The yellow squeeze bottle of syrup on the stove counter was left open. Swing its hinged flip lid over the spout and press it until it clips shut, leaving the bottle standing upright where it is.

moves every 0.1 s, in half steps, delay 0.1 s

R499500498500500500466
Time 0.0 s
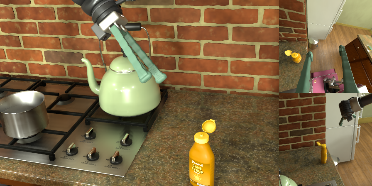C526 R504584432552567447471456415096e410505407

R507502506512508495500
R519508520528520487460
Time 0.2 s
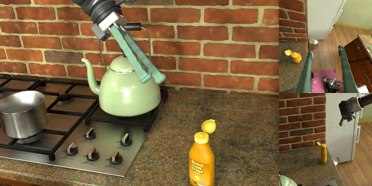C526 R504584432552567448470457415082e410505407

R531516531542530482460
R539522540548536482460
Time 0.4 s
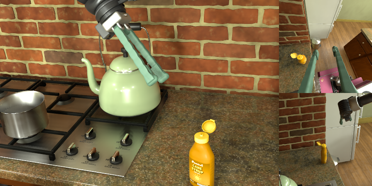C526 R507586435552571452460470413047e411505408

R541524546553542481463
R541526546552544483500
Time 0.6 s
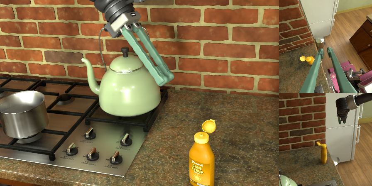C526 R511588440550576458446489416004e414506410

R540528544552544485500
R538530542551544487500
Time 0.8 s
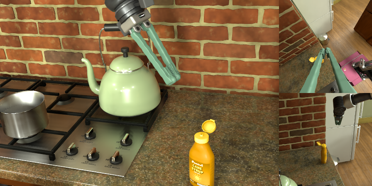C526 R516591446548581465432508427000e418508413

R538532544550544491500
R538534544550546493500
